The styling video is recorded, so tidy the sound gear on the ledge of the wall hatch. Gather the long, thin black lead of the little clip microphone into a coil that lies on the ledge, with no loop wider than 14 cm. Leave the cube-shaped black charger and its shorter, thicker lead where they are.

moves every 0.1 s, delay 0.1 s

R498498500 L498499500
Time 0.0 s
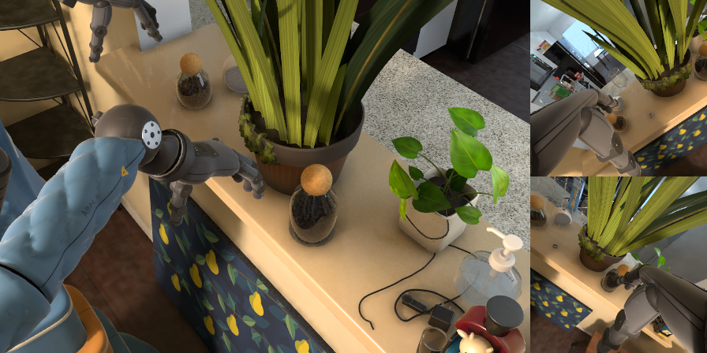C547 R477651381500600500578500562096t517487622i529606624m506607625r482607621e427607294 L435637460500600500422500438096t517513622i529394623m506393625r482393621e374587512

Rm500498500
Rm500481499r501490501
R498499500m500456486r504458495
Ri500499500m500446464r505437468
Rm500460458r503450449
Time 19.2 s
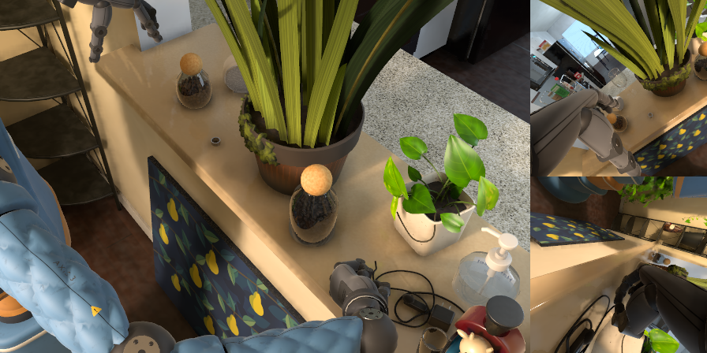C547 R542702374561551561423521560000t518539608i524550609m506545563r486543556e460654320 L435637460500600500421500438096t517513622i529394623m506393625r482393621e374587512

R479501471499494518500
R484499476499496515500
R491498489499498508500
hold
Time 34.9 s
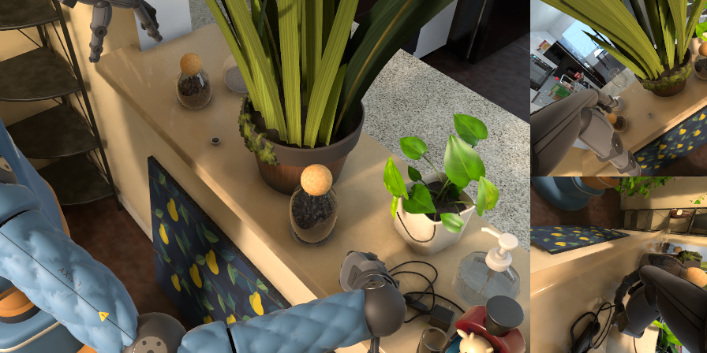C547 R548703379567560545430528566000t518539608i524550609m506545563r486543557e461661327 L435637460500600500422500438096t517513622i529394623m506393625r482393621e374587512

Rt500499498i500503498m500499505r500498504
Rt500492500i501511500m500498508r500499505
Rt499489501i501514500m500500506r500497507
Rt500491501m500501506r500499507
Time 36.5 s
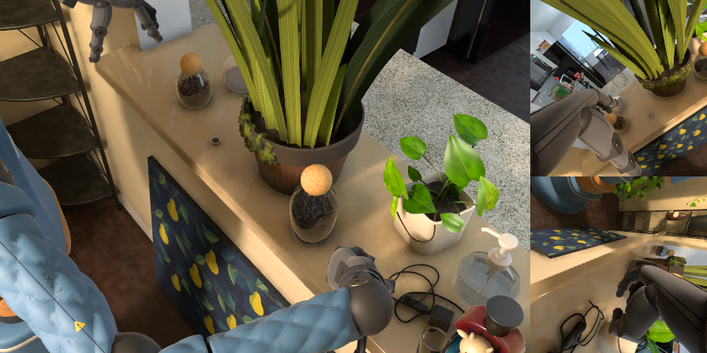C547 R540691373567560543432528568009t518528607i526565609m506544575r487540567e455651313 L435637460500600500421500438096t517513622i529394623m506393625r482393621e374587512

R480472492496507503500e487482481
R479472493495509503500e486495486
R479472493494512503500
R480471494493514503500
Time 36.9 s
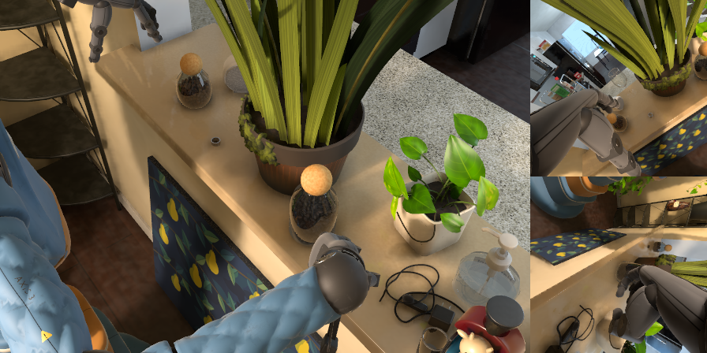C547 R532680369570566528441531574009t518528607i526565609m506544575r487540567e449647306 L435637460500600500422500438096t517513622i529394623m506393625r482393621e374587513

R482472494493516503500
R483475495494517503500
R485477496495517502500
R488481497496514501500
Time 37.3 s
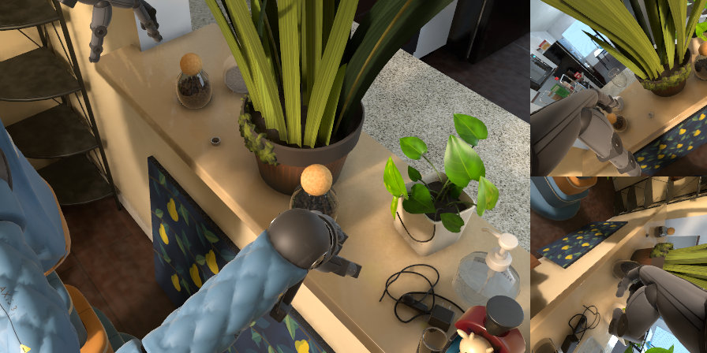C547 R525669366571570504459536584009t518528607i526565609m506544575r487540567e446647304 L435637460500600500421500438096t517513622i529394623m506393625r482393621e374587512

R492490499498507501500
R496496500
hold
hold
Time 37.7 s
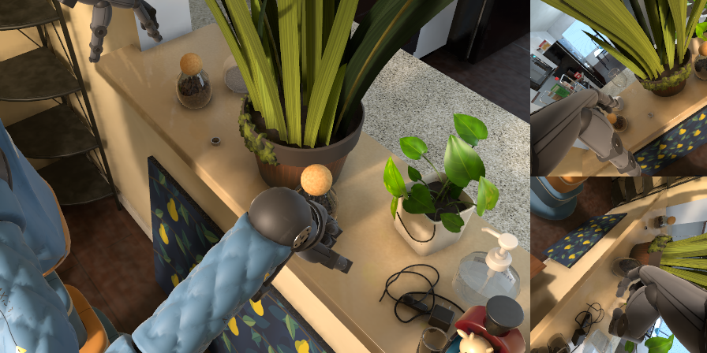C547 R524667365571571499464537586009t518528608i526565609m506544575r487540567e446647304 L435637460500600500421500438096t517513622i529394623m506393625r482393621e374587512

R501502501503511504500
R504505501506522509500
R505506502507526510500
R505506502508526510500
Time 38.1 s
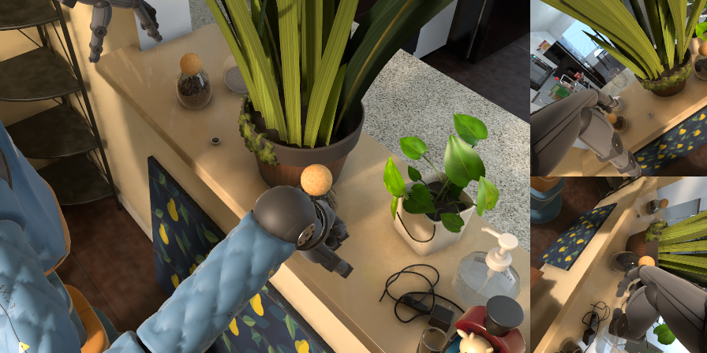C547 R525669365563577488481530593009t518528608i526565609m506544575r487540567e447646304 L435637460500600500421500438096t517513622i529394623m506393625r482393621e374587512

R505506501509526509500
R506507501509526509500e505488501
R506506501509526508500
R506507501509526508500
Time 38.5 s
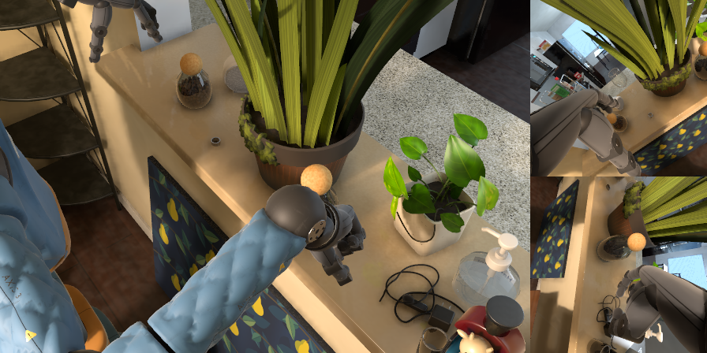C547 R528673366544587477516517597009t518528607i526565609m506544575r487540567e449642305 L435637460500600500422500438096t517513622i529394623m506393625r482393621e374588512

R506506501510526507500
R506506501510526506500
R506507501511526506500
R506507501511526506500
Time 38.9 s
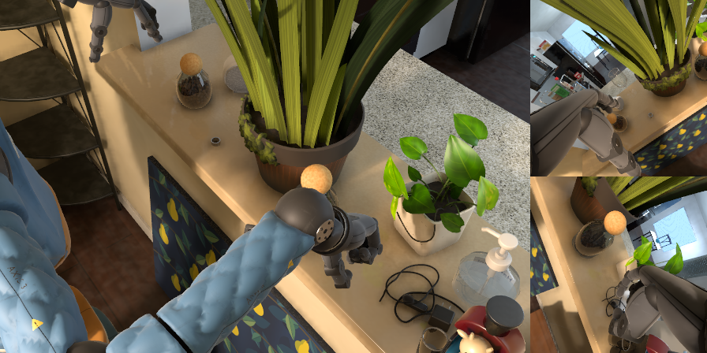C547 R531677366524594477552507585009t518528607i526565609m506544575r487540567e451638306 L435637460500600500422500438096t517513622i529394623m506393625r482393621e374588512

R506507501511526505500
R506507500512526504500
R506507500512526503500
R506507501512526503500
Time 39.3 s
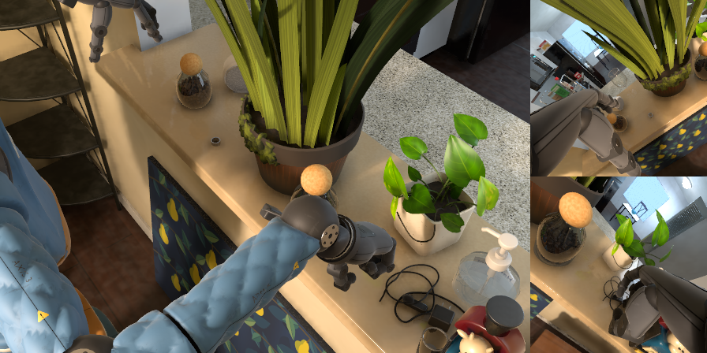C547 R534682366508599490584499555009t518528608i526565609m506544575r487540567e452636306 L435637460500600500421500438096t517513622i529394623m506393625r482393621e374588512

R506508501513526502500
R506508501513526501500
R506508501513526501500
R506507502514526500500
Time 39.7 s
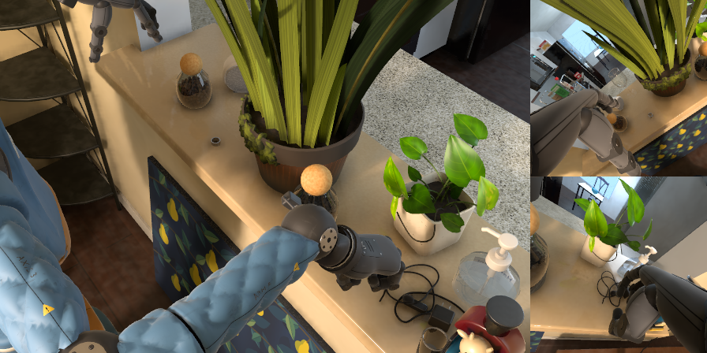C547 R538685367504600505597495523009t518528608i526565609m506544575r487540567e453635307 L435637460500600500421500438096t517513622i529394623m506393625r482393621e374588512

R506507502514526499500
R506508502514525498500
R506508502515525498500
R505508502516525497500e510480509
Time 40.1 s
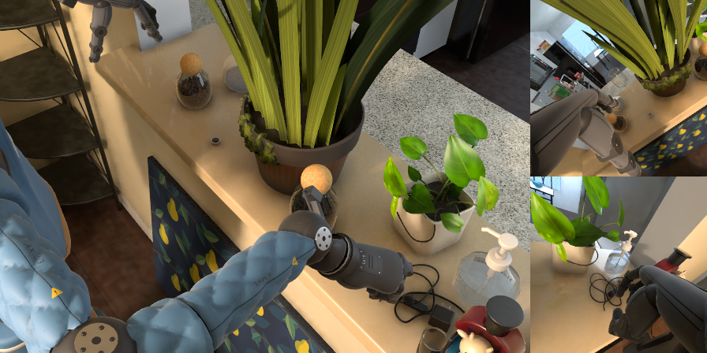C547 R541690369511597523598493483009t518528608i526565609m506544575r487540567e455631308 L435637460500600500422500438096t517513622i529394623m506393625r482393621e374588512

R505508503516525496500e511483511
R506509503516524495500e514485515
R506509504516524495500e515487517
R505508504515522495500
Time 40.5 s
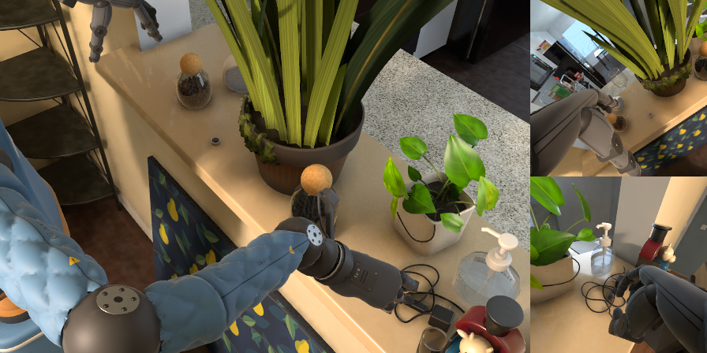C547 R546695371530587540582497443009t518528608i526565609m506544575r487540567e461622315 L435637460500600500422500438096t517513622i529394623m506393625r482393621e374587512

R502504503509514496500
R500499501504505498500
hold
hold
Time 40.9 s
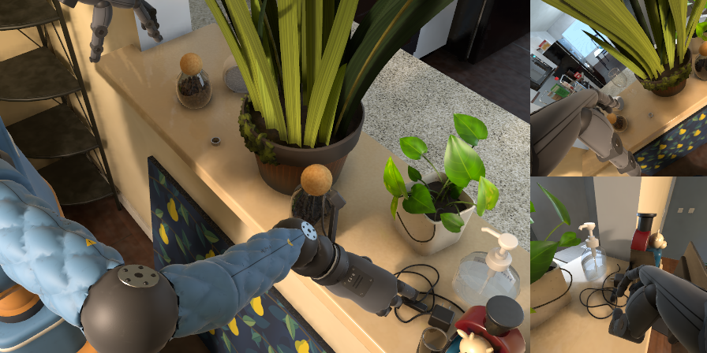C547 R547696372538582543575500434009t518528608i526565609m506544575r487540567e463621317 L435637460500600500422500438096t517513622i529394623m506393625r482393621e374587512

R498498500
hold
R500501502t500501500
R503506506t500503499i500497499m500500498r500500499
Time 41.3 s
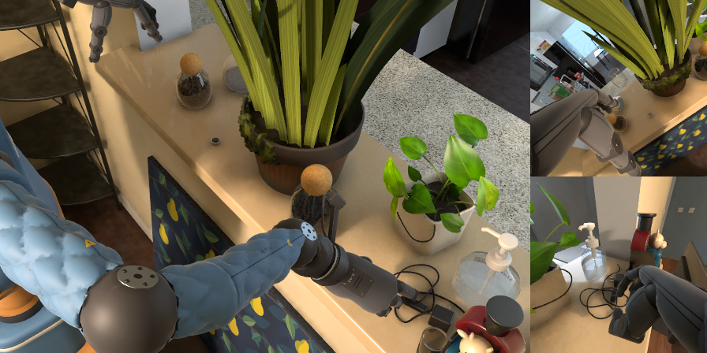C547 R548697372538582543575500434009t518528608i526565609m506544575r487540567e463621318 L435637460500600500421500438096t517513622i529394623m506393625r482393621e374587512

R505509508t500501500i500499500m500499500r500501500
R504509508t500502500i500499500m500500499r500500499
R502506506t500504499i500497499m500500497r500500497
Rt501505498i500495498m500500497
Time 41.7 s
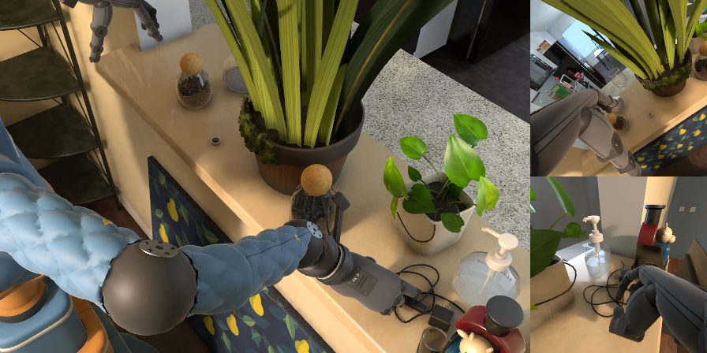C547 R550701375538582543575500434006t518531607i525563608m506544574r487540566e467619324 L435637460500600500422500438096t517513622i529394623m506393625r482393621e374587512

Rt500499501i500499501m500500502r500500501
R498498499t500498501i500500501m500500503
Rt500501500i500498500m500500499r500501500
Rt500503500i500496500m500500501r500500501
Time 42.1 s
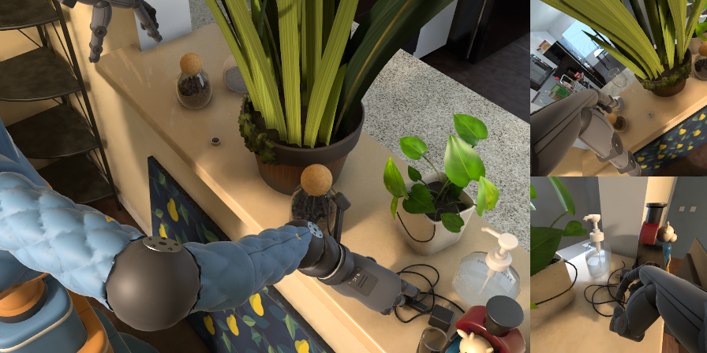C547 R550701375538582543575500434003t518532607i525560608m506544574r487541566e468619325 L435637460500600500421500438096t517513622i529394623m506393625r482393621e374587512

Rt500504501i500496501m500500501
Rt499504501i499496501
Ri499496500
R498498500t500503500i500495500
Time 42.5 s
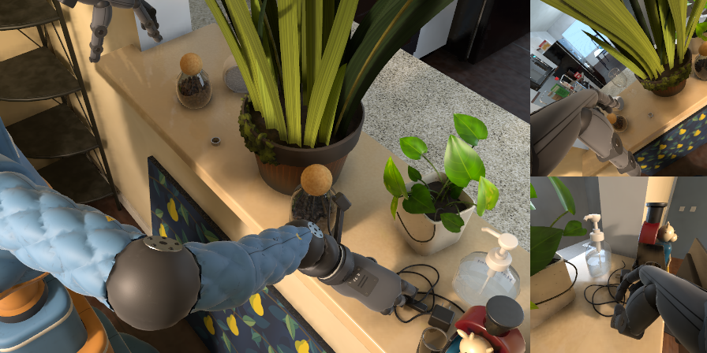C547 R550701375538582543575500434000t517536608i525555609m506544575r487540566e468619325 L435637460500600500422500438096t517513622i529394623m506393625r482393621e374587512

Rt500504500i499495500
Rt500504499i499495499
Rt500505499i500495498
Rt500502498i500497498
Rt501505497i500495497m500500498r500500499
Rt501507496i500493496m500500497r500500497
Rt501508496m500500497
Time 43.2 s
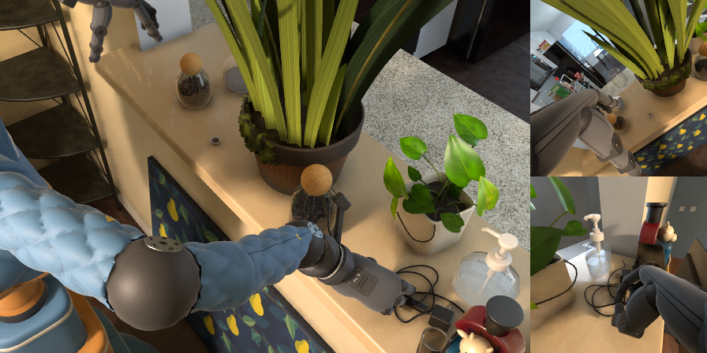C547 R550701375538582543575500434000t518538608i524551609m506544574r487540566e468619325 L435637460500600500422500438096t517513622i529394623m506393625r482393621e374587512

Rm500500497r500500497
Rm500500497r500500497
Rm500500497r500500497
Rm500500497r500500497
Rm500500497r500500497
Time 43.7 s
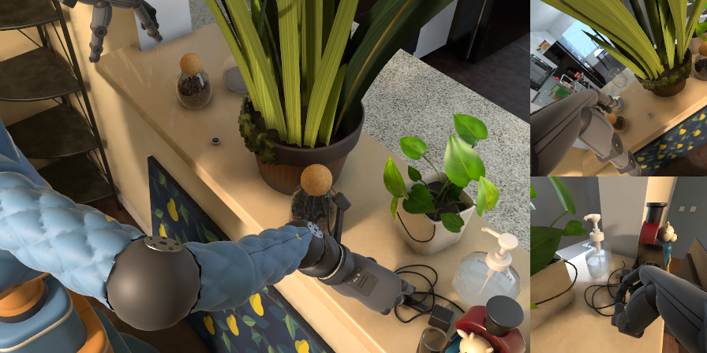C547 R550701375538582543575500434000t518539608i524551609m506544569r487540561e468619325 L435637460500600500421500438096t517513622i529394623m506393625r482393621e374587512

R498498501496502501500m500500497
R499497502489505502500m500500497r500501498
R500497503485506504500i500494496
R501498504484506505500m500501498r500501499
